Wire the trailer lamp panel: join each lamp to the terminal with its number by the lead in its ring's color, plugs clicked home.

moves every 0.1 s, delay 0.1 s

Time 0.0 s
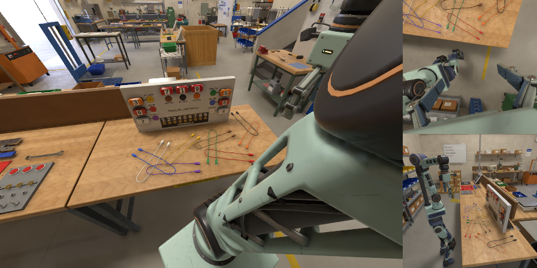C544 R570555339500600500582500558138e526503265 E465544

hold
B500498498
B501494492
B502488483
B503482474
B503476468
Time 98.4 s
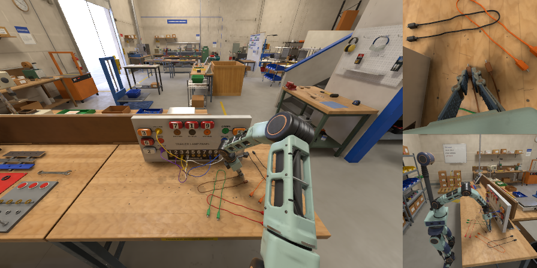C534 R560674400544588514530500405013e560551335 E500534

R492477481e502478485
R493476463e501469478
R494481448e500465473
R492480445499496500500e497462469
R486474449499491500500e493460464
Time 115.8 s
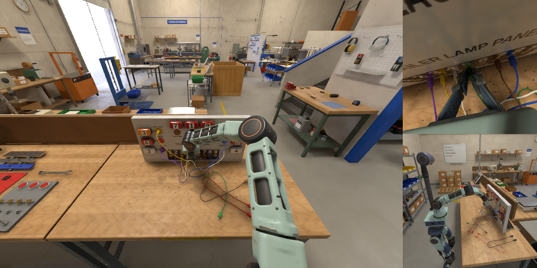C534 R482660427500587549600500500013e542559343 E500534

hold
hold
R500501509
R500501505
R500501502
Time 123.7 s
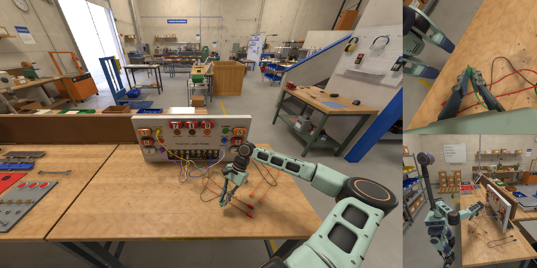C534 R527657348466590471435500576013e610589307 E500534

R505476515506532487500e499456486
R505476516505533487500e493454491
R506476518503534488500e487454496
R506475521502534490500e482457500
R506474525500535493500e481463502
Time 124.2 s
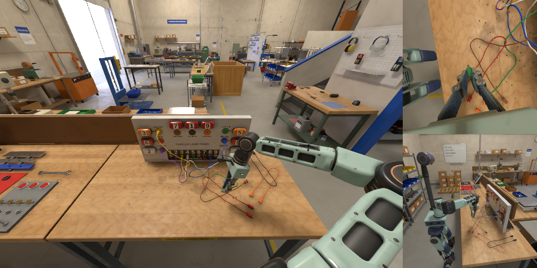C534 R529644357479598498492500600013e609565299 E500534

R505473529500536496500e482470503
R506473533500536500500e485476501
R505474535502535503500e488480499
R505474538504535505500e491483497
R505475540507534507500e492485495
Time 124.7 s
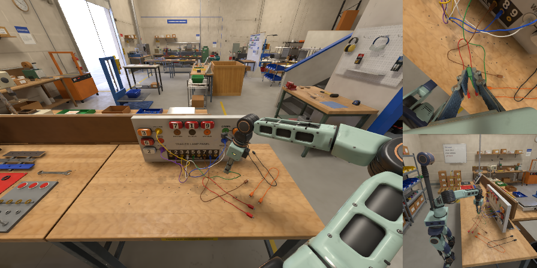C534 R532629374484598511556500583013e600549300 E500534

R505476542510533508500e493485492
R505476544513533508500e490482491
R505476545515533507500e484476493
R506475546515532506500e476472497
R506477549515530503500e467472506
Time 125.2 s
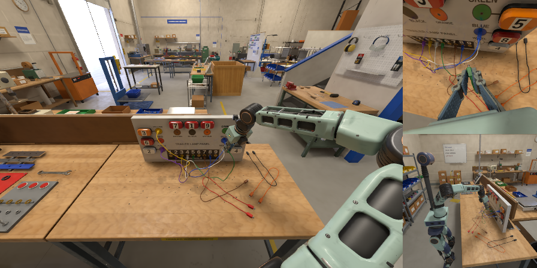C534 R534615398485590541594500533013e594539297 E500534

R504480550513526501500e464478515
R502487542509516500500e473490518
R502493532505508500500e485500517
R502498516e495503510
R501500505e499501503
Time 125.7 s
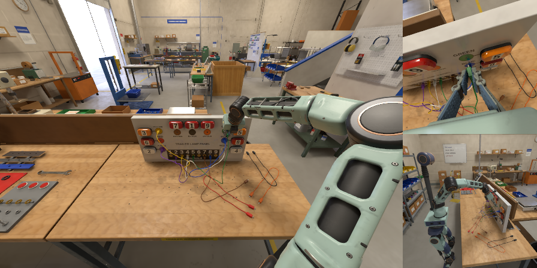C534 R536608419499582557600501500013e580531304 E500534

hold
hold
hold
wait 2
R499500503501501500500
R499500506502501500500
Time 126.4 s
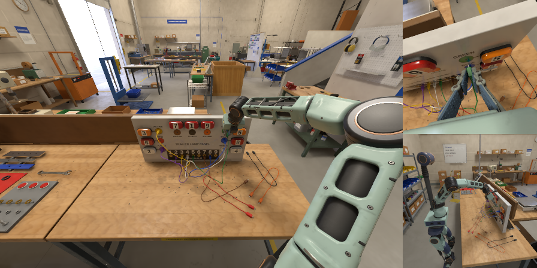C534 R536608420499582558600500501013e579531305 E500534

R499500508
R499500508
R499500507
R500500507
R500500508
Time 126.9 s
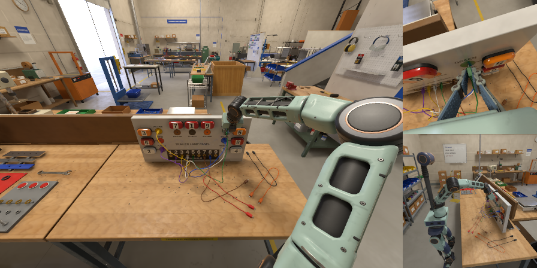C534 R535608424500581559600500500013e578532308 E500534

R500500509
R500500512
R500501512
R500501513e500507507
R500501513502500500500e501507507
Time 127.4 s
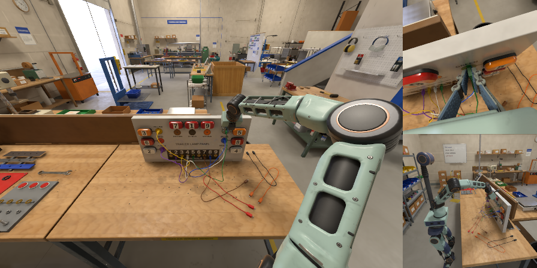C534 R535608427500582558600500500013e577534312 E500534

R500501514
hold
hold
R500502509
R501502505
R501502502
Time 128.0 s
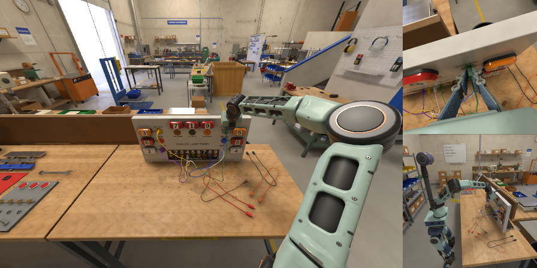C534 R535608427500582558600500500013e578535313 E500534

R500502499
hold
hold
R500501500499500500521
hold
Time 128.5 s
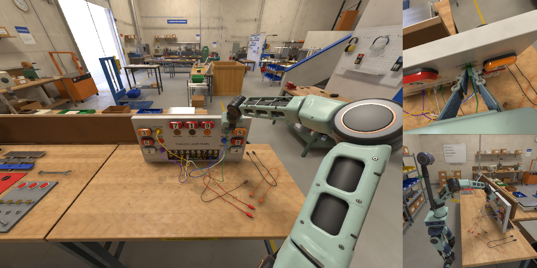C534 R535608426500580560600500500013e578534310 E500534

hold
hold
R501498497
R502491486500503500500
R503485472500507500500
